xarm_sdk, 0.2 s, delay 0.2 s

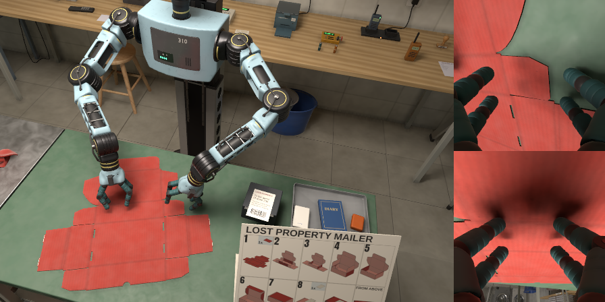R 615 -16 846, 36 21 -91, -52 86 0, 50, tips 19 -33 131, 19 33 131, -19 33 131, -19 -33 131. L 539 194 861, 13 -39 -91, -29 87 -41, 72, tips 19 43 128, 19 -45 130, -19 -45 130, -19 44 129. Base. Camera 1155 529 1882, -65 -19 -74, -33 94 5
right.set_servo_cartesian([614.8, -15.7, 845.9, -179.9, 24.7, -148.9])
right.set_gripper_position(379)
right.move_thumb(18.6, -32.9, 131.4)
right.move_index(18.6, 33.2, 131.2)
right.move_middle(-18.6, 32.8, 131.1)
right.move_ring(-18.6, -33.3, 131.3)
left.set_servo_cartesian([539.5, 193.9, 861.0, -155.8, 0.0, -161.7])
left.set_gripper_position(546)
left.move_thumb(18.6, 43.0, 128.4)
left.move_index(18.6, -44.9, 129.8)
left.move_middle(-18.6, -44.9, 129.8)
left.move_ring(-18.6, 44.2, 128.8)
base.move(0.0, 0.0, 0.0)

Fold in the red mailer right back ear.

right.set_servo_cartesian([614.7, -16.5, 834.8, -180.1, 24.7, -149.1])
right.set_gripper_position(382)
right.move_thumb(19.3, -31.7, 131.6)
right.move_index(18.6, 35.0, 132.1)
right.move_middle(-18.6, 32.7, 131.1)
right.move_ring(-18.6, -34.1, 131.1)
left.set_servo_cartesian([540.4, 193.4, 825.6, -155.9, -0.1, -161.6])
left.set_gripper_position(357)
left.move_thumb(18.6, 33.3, 117.2)
left.move_index(18.6, -34.4, 119.5)
left.move_middle(-18.6, -34.4, 119.5)
left.move_ring(-18.6, 33.1, 118.2)
base.move(-0.1, 0.1, 0.0)
